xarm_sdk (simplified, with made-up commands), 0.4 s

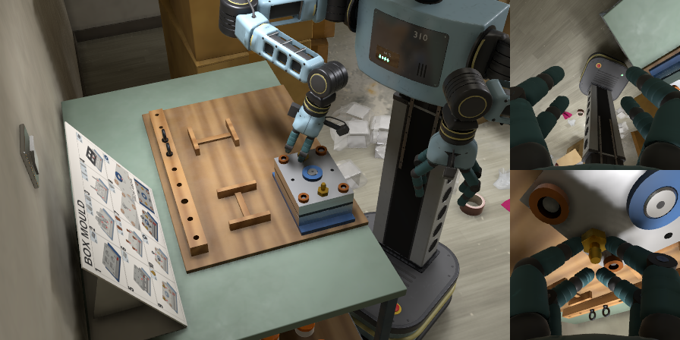R 393 -101 111, 16 -25 -96, 92 40 5, 19, tips 18 -18 130, 19 17 131, -19 9 128, -19 -8 128. L 421 279 246, -1 0 -100, 39 -92 0, 61, tips 19 39 131, 19 -39 131, -19 -38 131, -19 38 131. Base. Camera 1219 568 1037, -52 -51 -68, -68 73 -4
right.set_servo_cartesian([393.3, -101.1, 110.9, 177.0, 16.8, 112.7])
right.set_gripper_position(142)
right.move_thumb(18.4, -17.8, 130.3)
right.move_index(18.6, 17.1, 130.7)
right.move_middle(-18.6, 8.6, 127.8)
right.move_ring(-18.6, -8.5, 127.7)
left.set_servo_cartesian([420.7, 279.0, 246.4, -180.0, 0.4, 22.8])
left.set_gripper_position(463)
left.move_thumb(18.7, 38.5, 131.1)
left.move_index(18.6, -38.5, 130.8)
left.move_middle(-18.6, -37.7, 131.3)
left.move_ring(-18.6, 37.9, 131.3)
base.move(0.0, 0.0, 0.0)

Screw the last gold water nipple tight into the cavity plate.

right.set_servo_cartesian([376.4, -97.7, 110.4, 176.7, 17.1, 48.6])
right.set_gripper_position(28)
right.move_thumb(18.5, -8.9, 127.3)
right.move_index(18.6, 2.2, 125.8)
right.move_middle(-18.6, 3.8, 126.2)
right.move_ring(-18.6, -4.1, 126.0)
left.set_servo_cartesian([420.6, 279.0, 246.5, -180.0, 0.4, 22.8])
left.set_gripper_position(466)
left.move_ring(-18.6, 38.0, 131.3)
base.move(0.1, 0.0, 0.0)
